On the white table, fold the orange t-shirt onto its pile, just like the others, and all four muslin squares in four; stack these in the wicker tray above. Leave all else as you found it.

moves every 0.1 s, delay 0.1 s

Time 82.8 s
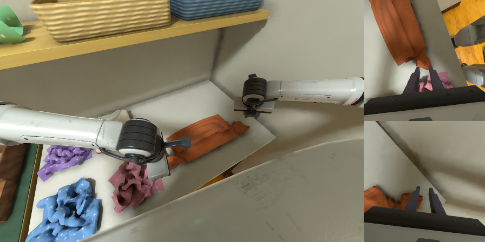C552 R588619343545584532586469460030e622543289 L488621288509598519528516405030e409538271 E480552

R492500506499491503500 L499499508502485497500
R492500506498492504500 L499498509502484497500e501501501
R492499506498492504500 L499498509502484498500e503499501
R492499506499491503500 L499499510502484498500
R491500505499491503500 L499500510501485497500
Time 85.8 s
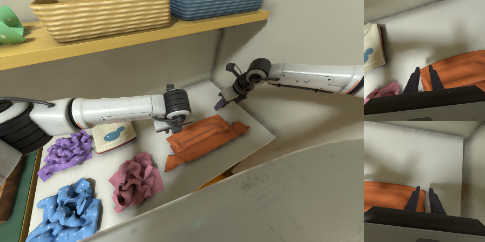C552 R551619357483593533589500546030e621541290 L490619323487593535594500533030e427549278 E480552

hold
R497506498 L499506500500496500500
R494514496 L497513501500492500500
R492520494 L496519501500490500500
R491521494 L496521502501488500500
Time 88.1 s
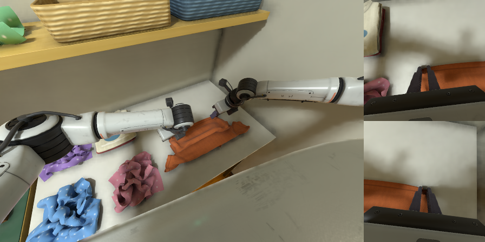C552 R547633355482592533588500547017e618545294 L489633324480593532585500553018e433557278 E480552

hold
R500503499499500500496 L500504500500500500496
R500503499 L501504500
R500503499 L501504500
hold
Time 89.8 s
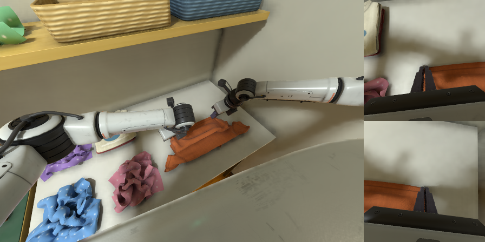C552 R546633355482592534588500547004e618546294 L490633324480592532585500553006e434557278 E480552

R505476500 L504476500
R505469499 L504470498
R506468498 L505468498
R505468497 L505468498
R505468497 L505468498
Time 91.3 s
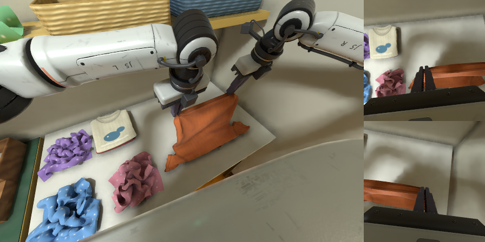C552 R553585348488595530589496546004e623534287 L497585319486595529586497551006e434527279 E480552

R505469492497501493500 L505469492496501495500e497476494
R506469491497501493500 L506469492497501495500e498478494
R506470491497501494500 L506470491497502495500
R506470491497501494500 L506470491496502496500e499485495
R506469492497500494500 L505469491496501496500e500478492
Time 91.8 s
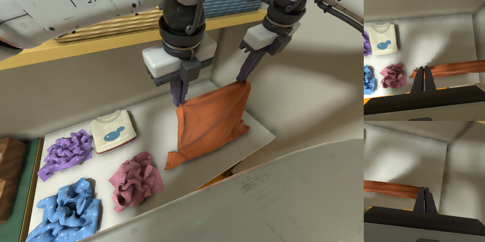C552 R556567343500597525588489545004e618528292 L500567314496597523587492549005e432517276 E480552

R506469491497500494500e489482507 L506469491497501495500e500479492
R506469491497501494500e489477504 L506469491497502495500
R506469491497501493500e490470499 L506469491496502495500
R506470491497500494500e492463492 L506469491496501496500e502481490
R506469491498500496500e495464486 L505469491498501497495e504476488
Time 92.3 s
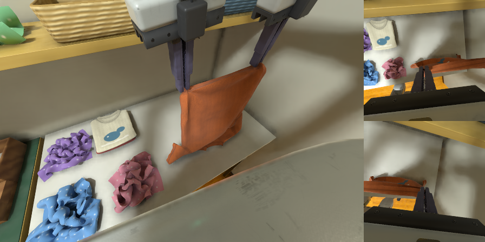C552 R560550338511598519587481545004e613517295 L503550309506599516588487547005e433507273 E480552

R506468491e497469484 L505469491e507476487
R505469492e498472483 L505469491e510475486
R506469492e497473482 L506469492e512477487
R506469492e496473481 L506469492e513477486
R505470492e494475480 L505471492e513479485
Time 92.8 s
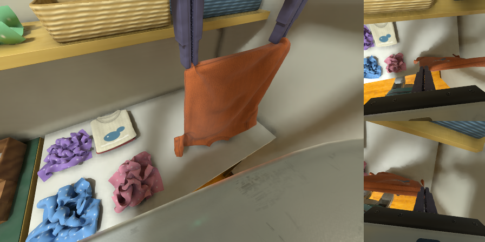C552 R562534334514598517586480546004e611499286 L506534304508599514588486546003e437494265 E480552

R504476494e494480484 L504477493e510483486
R503484496e496486489 L503484496e508486488
R502493498e498493494 L501492499e504492493
hold
L500500500
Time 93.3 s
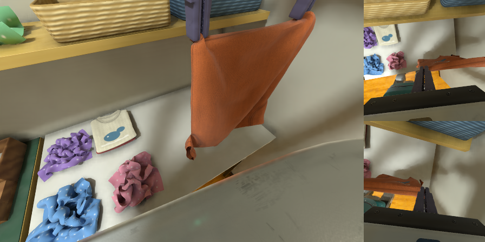C552 R565521330514597517586479546004e608490278 L508521301508599514588486546003e442485259 E480552

hold
hold
hold
hold
hold
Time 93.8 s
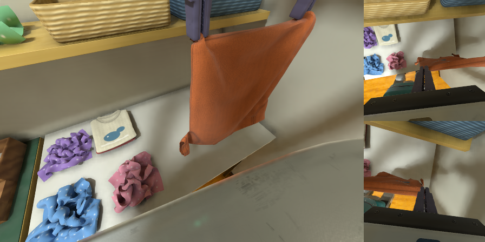C552 R565521330514597517586479546004e608490278 L508521301508599514588486546003e442485259 E480552

hold
R500499500
hold
hold
hold
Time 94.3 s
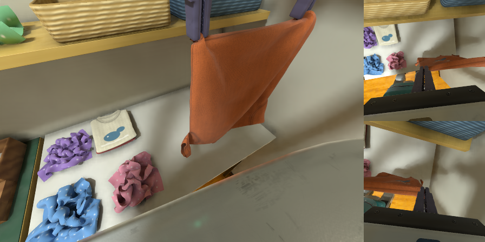C552 R565521330514597517586479546004e608490278 L508521301508599514588486546003e442485259 E480552

hold
hold
hold
hold
hold
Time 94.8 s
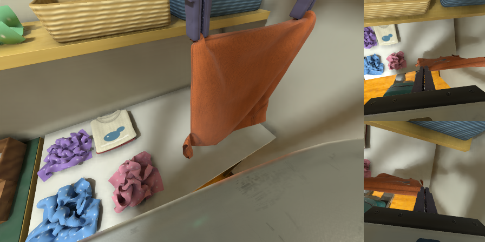C552 R565521330514597517586479546004e608490278 L508521301508599514588486546003e442485259 E480552

hold
hold
hold
hold
hold
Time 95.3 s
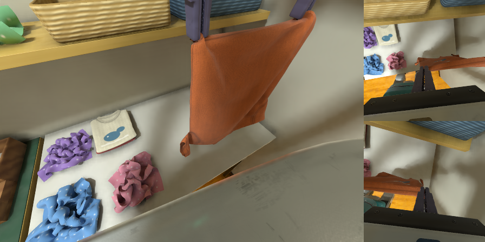C552 R565521330514597517586479546004e608490278 L508521301508599514588486546003e442485259 E480552

hold
hold
hold
hold
hold
hold
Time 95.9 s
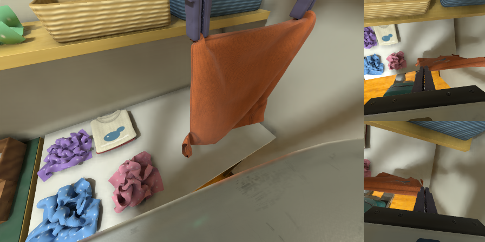C552 R565521330514597517586479546004e608490278 L508521301508599514588486546003e442485259 E480552

hold
hold
hold
hold
hold
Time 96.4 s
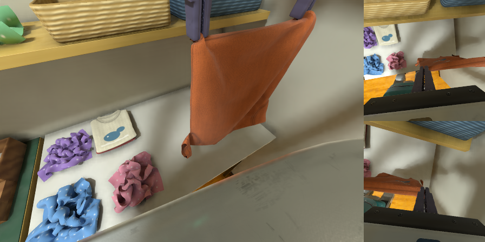C552 R565521330514597517586479546004e608490278 L508521301508599514588486546003e442485259 E480552

hold
B499500500
B491500500
R500500500 B478500500
B464500500
B453500500
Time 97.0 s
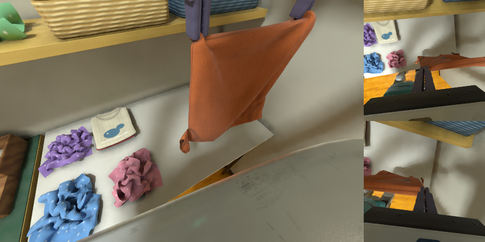C553 R565521330514598517586480546004e608490279 L508521301509599513588486546003e442485260 E480552

B446500500
B442500500
L500500500 B442500500
B447500500
B455500500
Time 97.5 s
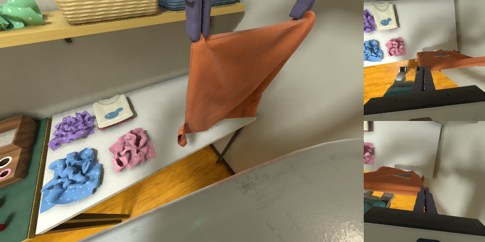C552 R565521330514597518586479546004e607490281 L508521301508599514588486546003e441485262 E480552

B466500501
B479500501
hold
hold
hold
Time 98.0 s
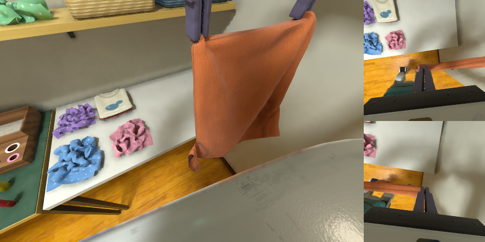C552 R565521330514597518586479546004e608490278 L508521301508599514588486546003e442485259 E480552

hold
hold
hold
hold
hold
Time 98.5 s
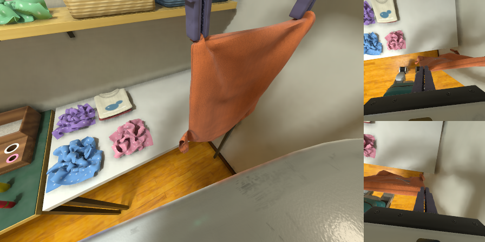C552 R565521330514597517586479546004e608490278 L508521301508599514588486546003e442485259 E480552

hold
hold
hold
R500507500501500500500e505507503 L500507500501500501500
R500515500501500501500e510515506 L500515500
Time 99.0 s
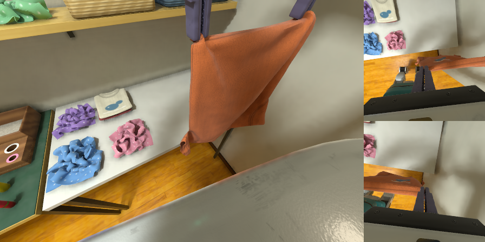C552 R565521330514597518586479546004e608490278 L508522301508599514588486546003e442485259 E480552

R501522501502500502500 L500522501502500501500
R501527501502500503500e515522504 L499527501503500502500
R500529501503500503500e516526505 L499528500503500502500
R500529501503500503500 L499529500503500502500
R500529501502500503500 L499529500503501502500
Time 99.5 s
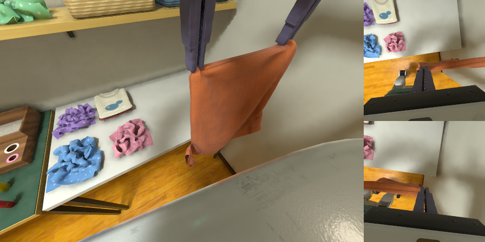C552 R565535331510597522587481545004e616501281 L508535301505598519588487545003e438488261 E480552

R501529500502501503500 L499529500503501502500
R501529500503501503500e512526501 L500529500502500502500
R501529501503500502500 L500529500502500503500
R501529501502500502500 L500528500503500503500
R500529501502500503500 L499529500503500502500
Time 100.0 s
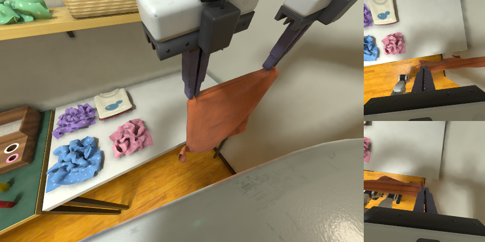C552 R565552331505596527588483543004e623514281 L508552301500597524589489544003e435491263 E480552

R500529501503500503500 L499529500503500502500
R501529501503500503500 L500528500503500502500
R501529500503500503500 L500528500503501502500
R500528500502500503500 L499528500503501502500
R500522500502500502500 L499522500502500502500
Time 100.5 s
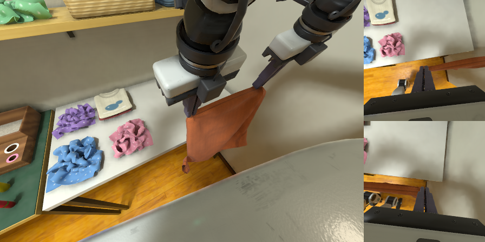C552 R565568331500595532589486543004e628527278 L507568301497595530590489543003e436494266 E480552

R500514500 L500514499
R500507500 L500507499501500501500
hold
hold
hold
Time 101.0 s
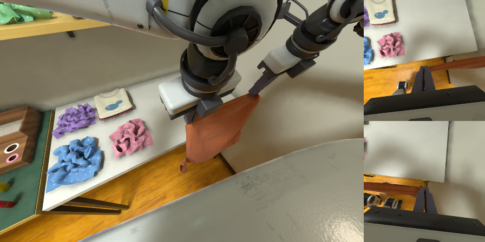C552 R565574332498594533590487542004e630532276 L507574301495595532590490543003e438495267 E480552

hold
hold
B504500500
B515500500
B530500500
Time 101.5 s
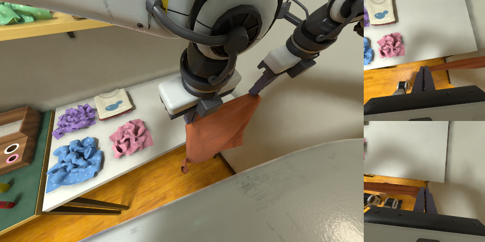C552 R565573332498594533590487542004e630532275 L507573301495594533590490543003e438495267 E480552

R499501503500501500500 B543500500
B552500501
B557500501
B558500500
B554500500
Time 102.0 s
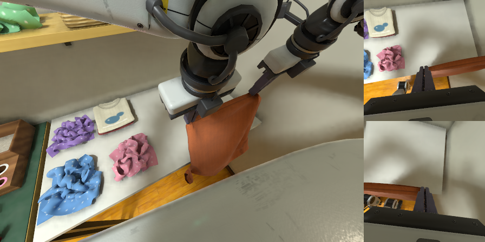C552 R565573332498594534590487542004e631532272 L507573301495595532590490543003e439495264 E480552

L500500500 B547500500
B537500500
B525500500
B510500500
R501499498
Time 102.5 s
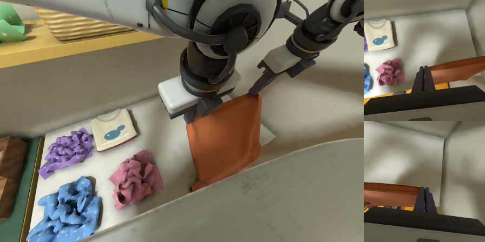C553 R565574331499594533590487542004e630532274 L507574301495595532590490543003e438495266 E480552

hold
hold
hold
hold
hold
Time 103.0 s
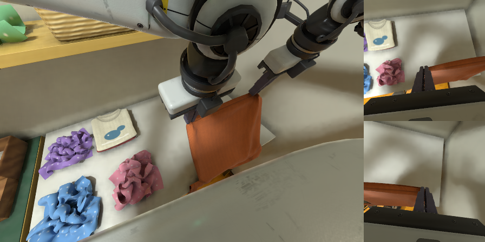C552 R565573332498594534590487542004e630532275 L507574301495595532590490543003e438495267 E480552

hold
hold
hold
R498504504501500501500 L497504504501500501500
R495508508502500502500 L495508508502500502500
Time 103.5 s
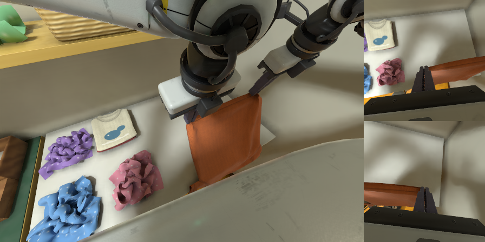C552 R565574332498594534590487542004e630532275 L507574302495594532590490543003e438495267 E480552

R492512512503500502500 L492512512503500502500
R490514515504499503500 L490514515503500503500
R490515516504499503500 L489515516504499503500
R490515516504500504500 L490515516504499504500
R490515516505500504500 L490515516504500504500
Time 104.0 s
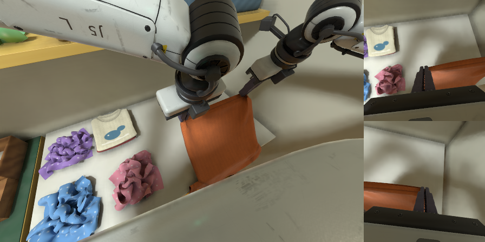C552 R561580338494592538590489542004e629533276 L503580308490592537590492543003e439498268 E480552

R490515516505499503500 L490515516504500503500
R490515516504499503500 L490515516504499503500
R490515517504499504500 L490515516504499503500
R491515517505499504500 L490515516504500503500
R492515516505500503500 L490515516504500503500
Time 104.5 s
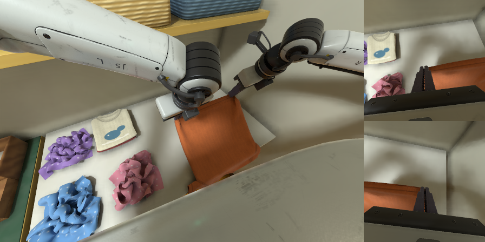C552 R555590349487588546590492542004e628533279 L497590318484588544590495544003e441501271 E480552

R492515515504500502500e496502508 L491516516504500503500
R491515516503500502500 L491516516504500502500
R492516516503500502500 L492516516503500502500
R491516516503500502500 L491515516503500502500
R492516516503500502500 L491515515503500501500
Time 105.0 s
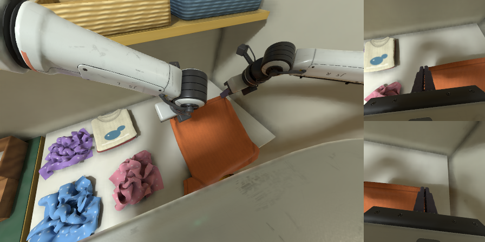C552 R550599357483584551591492542004e626533283 L492599327480584550590496544003e443506273 E480552

R492515516503500502500 L492516516503500501500
R492515516503500502500 L491516516503500502500
R492516516503500501500 L491515516503500502500e499515505
R492516515504500501500 L492515515503501501500e494521507
R492515515503500502500 L491515515503500501500e492523507
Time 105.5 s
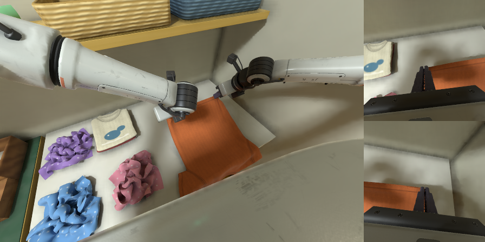C552 R546607366481581555591493542004e621532290 L488606335478581554590496543003e443513276 E480552

R494512512502500502500 L493512512503500501500e494519505
R496508508502500501500 L496509508e496514503
R498503504 L498504503501500501500e498508502
L499500501
R500500500
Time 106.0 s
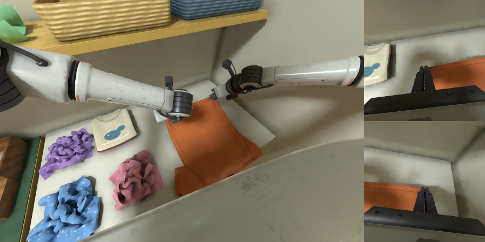C552 R543612371479578558591493541004e617533295 L485612341476579557590496543003e440522279 E480552

hold
hold
hold
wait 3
R499503504 L498503503
R497506508500500501500 L496507507500500501500
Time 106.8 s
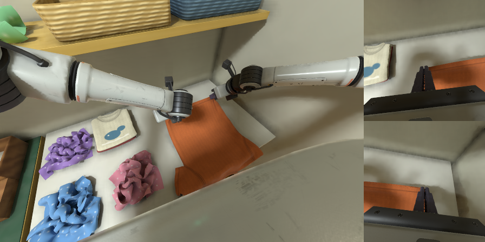C552 R543613371479578558591493541004e617533295 L485612341476579557590496543003e440522279 E480552

R494510511501499502500 L494510511501499501500e500515503
R493511513501499502500 L493511514501499502500e497520503
R493512514501499502500 L492512514501499502500e500519503
R493511515501499502500 L492512515
R493511515501499502500 L493511515502500502500e500515501
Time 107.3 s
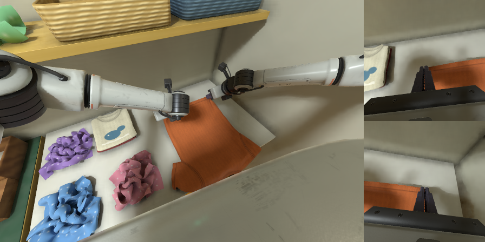C552 R540619378476577559590496543004e613534299 L482618348473577558589498545003e440530280 E480552

R492511515501498502500 L492511515e499521502
R492511515501498502500 L492511514501499502500
R492511515501499502500 L491510515
R492510515501499502500 L492511515502499501500e502517500
R492510515501499502500 L492511515502499501500e499521499
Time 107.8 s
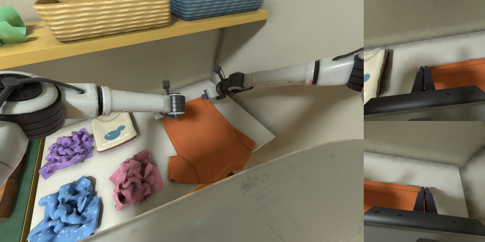C552 R535625387471575559589499545004e606537305 L477624357470575559589499546003e441539281 E480552

R492510515 L491510515501500501500
R492509515 L491509515
R492509515 L492509515
R492509516 L492509515
R494507513 L494507512
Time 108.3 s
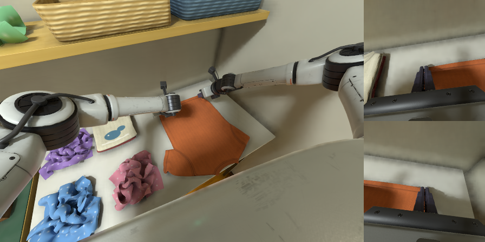C552 R531630395469574559589500546004e598540310 L473630365469574559589500546003e442547280 E480552

R496504508 L496505508
R498502504 L497503504
hold
hold
hold
hold
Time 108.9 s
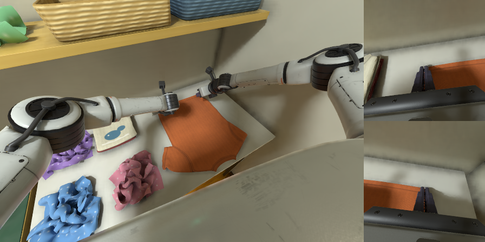C552 R529632398469574560589500546004e594542313 L471632368469574560589499546003e443550280 E480552

hold
R501502500
hold
hold
hold
R500501500500500500516
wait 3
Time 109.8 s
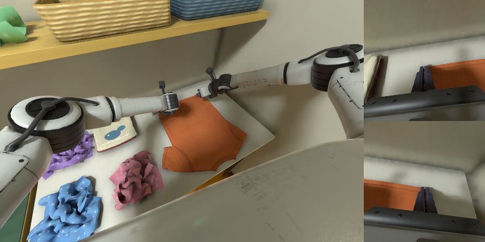C552 R529632398469574560589500546004e594542313 L471632368470574560589499546003e443550280 E480552

R500500501
hold
R500500500500500500520
hold
hold
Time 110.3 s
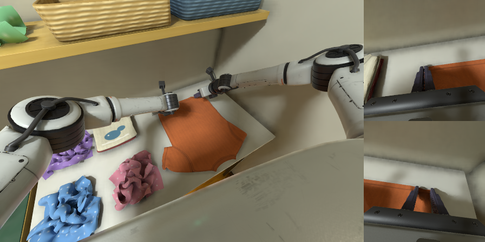C552 R529632398469574560589500546040e594542312 L471632368469574560589500546003e443550280 E480552

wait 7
R499500501
hold
hold
R500500500
hold
R500498500
R501489498
R502479495e514493493
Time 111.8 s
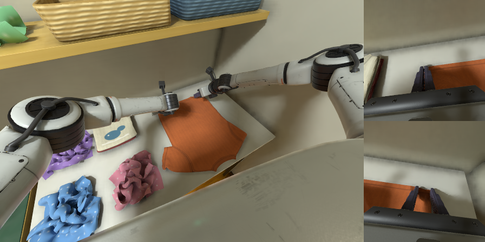C552 R529632398469574560589500546040e594542312 L471632368469574560589500546003e443550280 E480552

R505474491499499500500
R506475486498497499500
R505479480497494498500
R504486473496491496500
R503490467496490496500
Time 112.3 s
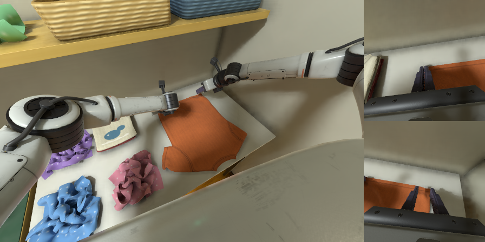C552 R531618392468576557586499550040e603535307 L471631368469574560589500546003e443549280 E480552

R500491461495490496495
R498492456495490496500
R496493453495489496488
R495494451495489496500
R493495449495490496500
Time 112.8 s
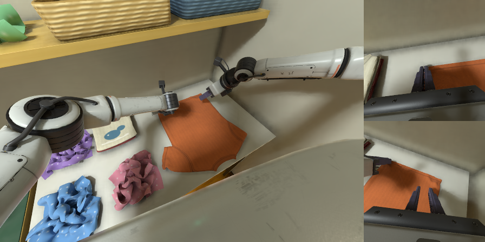C552 R531613369464582544575498566028e613532299 L471631368469574560589500546003e443549280 E480552

R491497450495490495500
R489497452495489495500e502495497
R488499454495490496500e500493499
R487500457495490497500
R484500462496489498500
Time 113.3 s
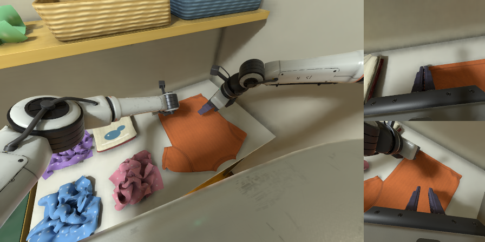C552 R526611342464588530561498580028e617530295 L471631368469574560589500546003e443549280 E480552

R481501466498489500500
R480502467500490503500
R478502468501490505500
R476503469501490505500
R474504469501489505500
